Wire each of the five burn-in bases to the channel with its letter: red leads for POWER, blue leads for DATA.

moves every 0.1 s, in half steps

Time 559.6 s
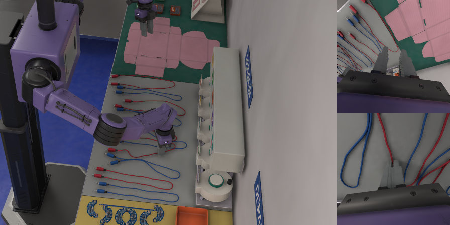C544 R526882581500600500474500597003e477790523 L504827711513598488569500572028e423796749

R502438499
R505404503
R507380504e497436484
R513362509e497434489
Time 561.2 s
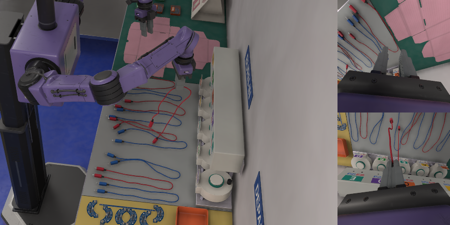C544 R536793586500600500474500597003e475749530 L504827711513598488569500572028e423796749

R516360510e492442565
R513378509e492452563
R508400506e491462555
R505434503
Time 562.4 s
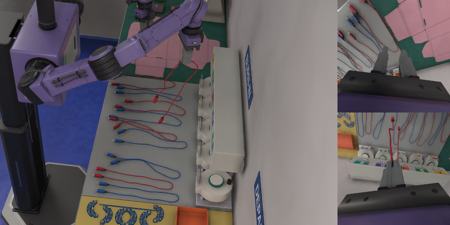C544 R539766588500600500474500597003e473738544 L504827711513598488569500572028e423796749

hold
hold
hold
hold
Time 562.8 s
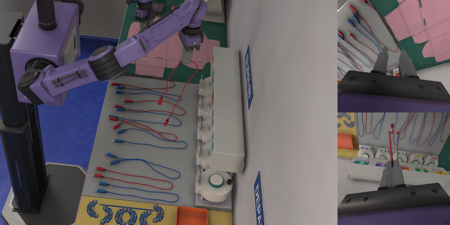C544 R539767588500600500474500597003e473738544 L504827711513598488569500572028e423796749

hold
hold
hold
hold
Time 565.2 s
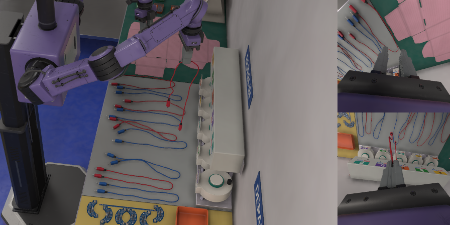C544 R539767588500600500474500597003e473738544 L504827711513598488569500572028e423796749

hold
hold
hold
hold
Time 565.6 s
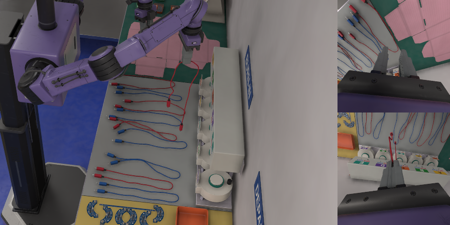C544 R539767588500600500474500597003e473738544 L504827711513598488569500572028e423796749

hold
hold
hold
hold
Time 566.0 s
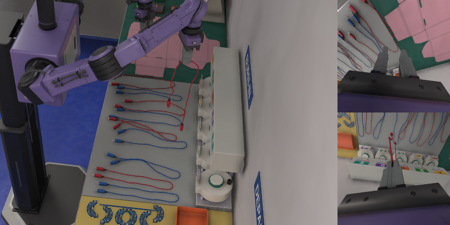C544 R539767588500600500474500597003e473738544 L504827711513598488569500572028e423796749

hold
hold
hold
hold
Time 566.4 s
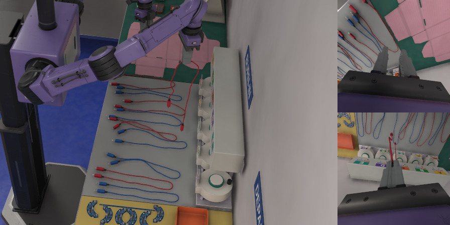C544 R539767588500600500474500597003e473738544 L504827711513598488569500572028e423796749

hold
R499500498
R498500494
R499500490500498500500
R499498482500496500500
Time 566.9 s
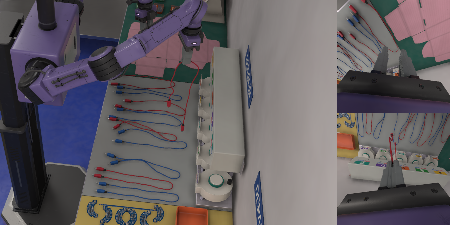C544 R539767587500600500474500596003e473738543 L504827711513598488569500572028e423796749

R496498474500494500500
R496498466500492500500
R496500457500492500500
R493500450500490500500
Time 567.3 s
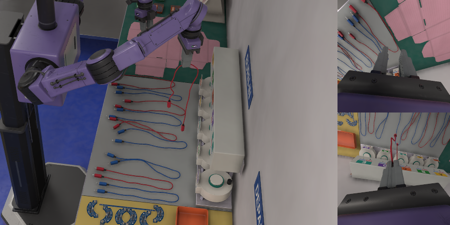C544 R538766582500600500470500595003e472738539 L504827711513598488569500572028e423796749

R494500443500490500500e491510455
R492500440500488500500
R493502442498488501500
R494506443498488501500
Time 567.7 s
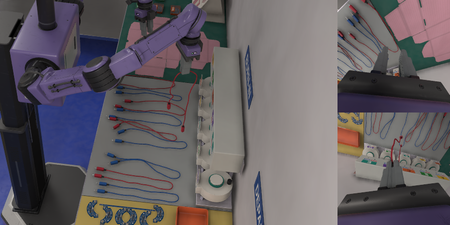C544 R537767573500600500464500593003e470740531 L504827711513598488569500572028e423796749

R493516450498488501500
R495536456500490500500
R495556462501492502500e498538451
R496572472501494502500
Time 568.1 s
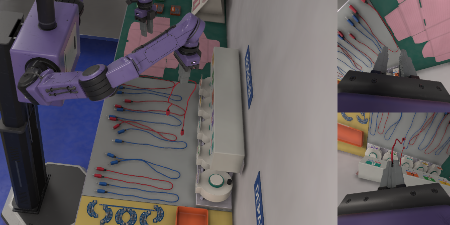C544 R536772565500600499458501591003e468743524 L504827711513598488569500572028e423796749

R495576485502496501500
R490576507502496501500
R480574531505494503500
R469578557507492504500e508540485
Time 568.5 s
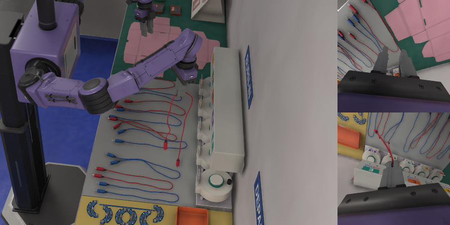C544 R535783564499600501456499590003e468750518 L504827711513598488569500572028e423796749

R462584574510492505500e514544490
R457592588512490505500e517548495
R455596593512490507500e519546501
R453600593512490507500e521548506
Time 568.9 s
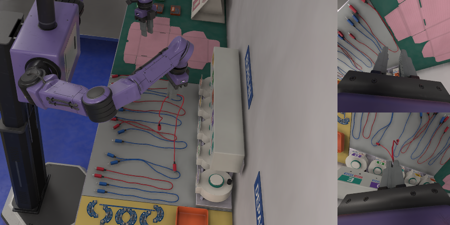C544 R528800578496600506451492587003e471757516 L504827711513598488569500572028e423796749

R451600596512490507500e525550515
R451600596512488507500e527552521
R451600596512488507500e529556527
R453598593512490507500e528556531
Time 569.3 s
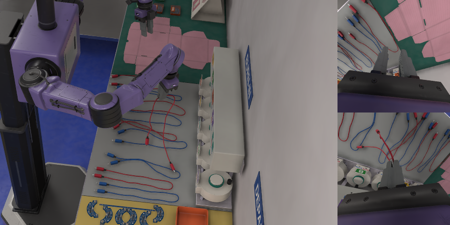C544 R520817594491599513446485583003e475766520 L504827711513598488569500572028e423796749

R453598593512490507500e527558536
R451598594512490507500e527558542
R451600594511490507500e526562546
R451600594511490507500e524562553
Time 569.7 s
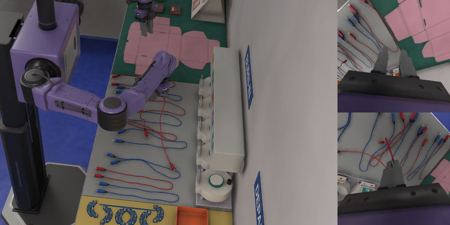C544 R512833610486597518442477578003e480776526 L504827711513598488569500572028e423796749

R453600593511490509500e522566558
R453600593511490509500e516572560
R453598593513490509500
R453598593512490507500
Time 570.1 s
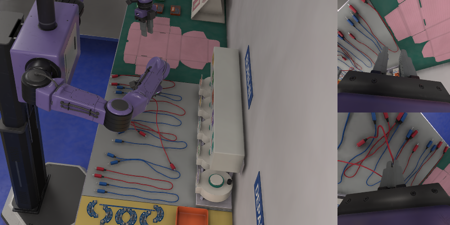C544 R505848624480595522439470573003e483787537 L504827711513598488569500572028e423796749

R453600593511490507500e501574573
R452598592511490507500
R455594588509490508500
R462582576508492506500
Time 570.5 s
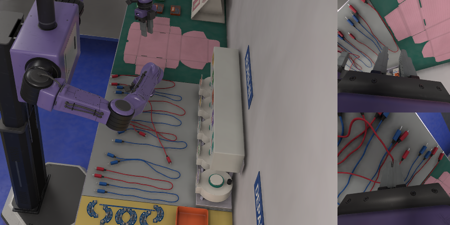C544 R495867642473592527436462567003e483799549 L504827711513598488569500572028e423796749

R470566561507494504500
R480544539505496503500e488536537
R490524522502498501521
hold
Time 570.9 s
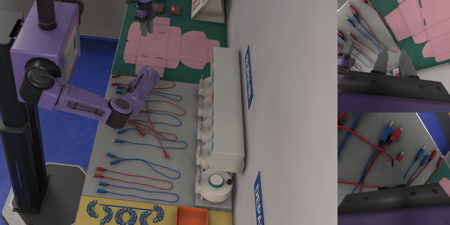C544 R491876650470591529435458563010e481806558 L504827711513598488569500572028e423796749

R501504502
R500502500
hold
hold
R500492500
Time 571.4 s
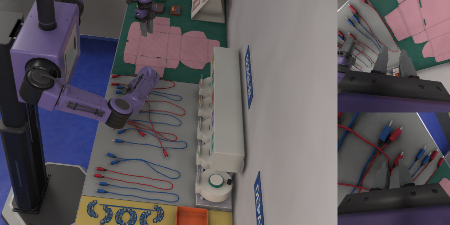C544 R491877651470591529435458563024e481806558 L504827711513598488569500572028e423796749

R500480500
R501458496 L500500494
R501440489 L500504485500502500500
R501434468499500498500e510464457 L501512460498504499500
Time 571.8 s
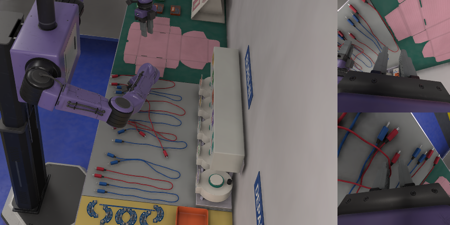C544 R491871650470591529435458563024e482803557 L504827710513598488569500572028e423796749

R500438444499502496500e508464435 L500522431497506497500
R498450409498504492500e501466404 L500534394496508495500
R500458381495506491500e492460383 L500542366494510495500
R500460360495506489500e479458368 L501548349494512493500
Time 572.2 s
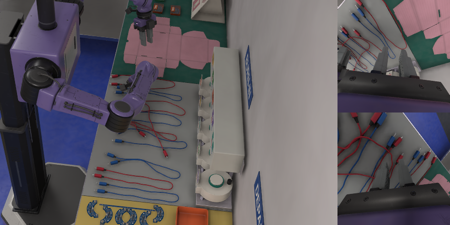C544 R491862638474592529435461565024e483796542 L504832696514598486572500569028e428790750

R499460350493506490500e466456366 L502550345492514494500
R498460346492506488500e451458364 L501552343492514494500e629334457
R498462346492508488500e438460368 L499552342492514494500
R500462346492508488500e424462372 L499552337489514493500
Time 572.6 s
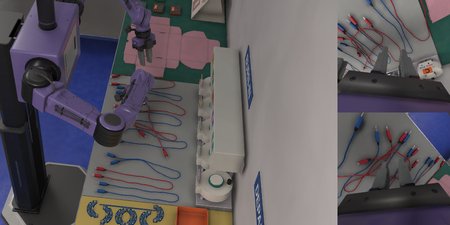C544 R491855613482595526435469569024e476789519 L505841670516597482577499564028e449763745

R499462344492506488500e412464380 L499552335489514493500
R499460344492506488500e400466388 L499552335488514493500
R498460346492506488503e387468394 L497552336490514495500
R498460346493506490500e378472405 L497552336488514495500
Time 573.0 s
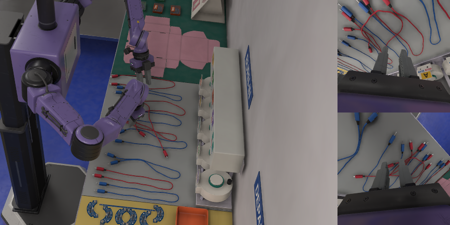C544 R491849590490597524435475572025e459783500 L505849647517596477581499558028e473754725

R500460346493506490500e372478421 L497552336490514495500
R500460346493506490500 L497552336488514495500
R500458346490506488500 L499550342490514495500e570546364
R497460344490506488500 L497544357488512495500e551552383
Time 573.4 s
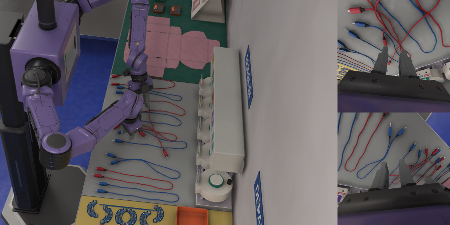C544 R491841561499598520437483576027e437780487 L505859616518594470586500550028e489758701

R499460344490506488500 L497538380490512495500e535552406
R499458344492506488500 L500534415491510497500
R498460346492506488500 L500534446493508496500
R498460348492506488500 L501532475
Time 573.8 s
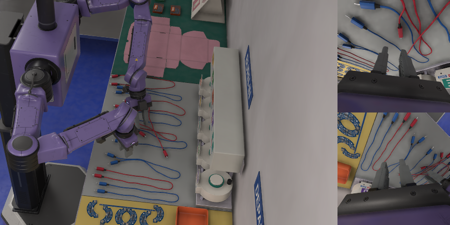C544 R491834535507599516439491579027e416779483 L505865600518592465589500545028e493766688

R498462354491504490500 L499526490
R499466371491504492500
R500472396494504493500
R500482429496504495500
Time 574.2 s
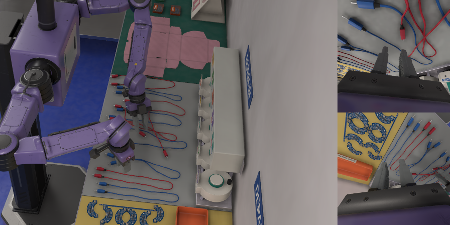C544 R491828513512599512441498580027e403780484 L504869598518591464590500544028e494769686

R500490458497502497500
hold
hold
hold
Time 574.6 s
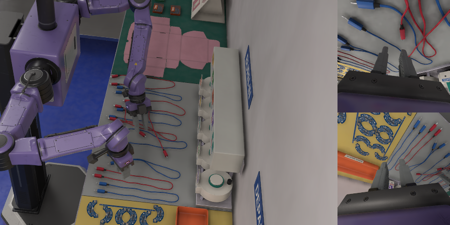C544 R491827508514598510441500581027e401780484 L504869598518591464590500544028e494769686

hold
R500500500 L501504502498496499497
L502506506495490497493
L501516516488476493500
L501524525482460489496
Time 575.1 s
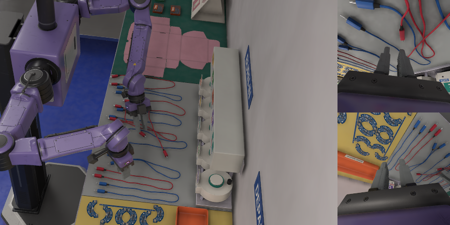C544 R491827508514598510441500581027e401780484 L505870599521590462587500549021e494771688

L503534530479452485500
L505538530478450483500
L504538522484462488500
L502536514491476492500
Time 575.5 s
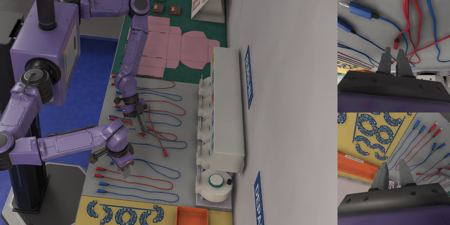C544 R491827508514598510441500581027e401780484 L505876604539583461571500570017e493784696

L499526504
L501516502
L500506500499500498500
L501502502499500498483
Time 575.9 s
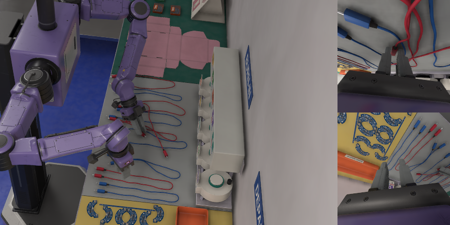C544 R491827508514598510441500581027e401780484 L505879605542582461568500573017e492788696

hold
hold
L500500500
hold
L500494500
